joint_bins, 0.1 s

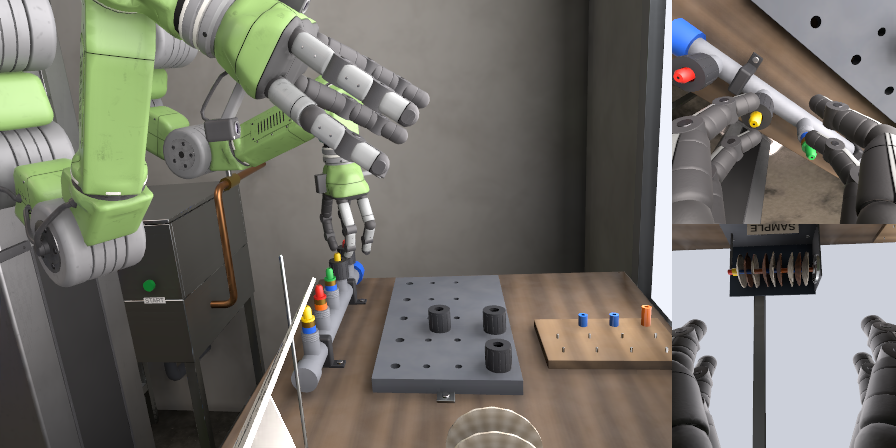R joints 30 -4 55 99 67 -122 -62, 567 -362 368, 82 0 -57, 0 100 0, 126, tips 18 -74 147, 18 74 147, -18 74 147, -18 -74 147. L joints -12 -39 88 61 124 142 -97, 417 123 115, 0 0 -100, 59 -81 0, 41, tips 18 29 147, 18 -29 146, -18 -29 147, -18 28 147. Torso joints 724. Base. Camera 613 -794 409, -22 94 -26, 97 20 -10

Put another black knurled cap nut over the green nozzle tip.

128 128 128 128 128 128 128 255 128 128 128 128 128 128 128 128 128 128 128 128 124 153 112 122 123 134 170 84 128 128 128 128 128 128 128 128 128 128 128 128 128 128 128 128
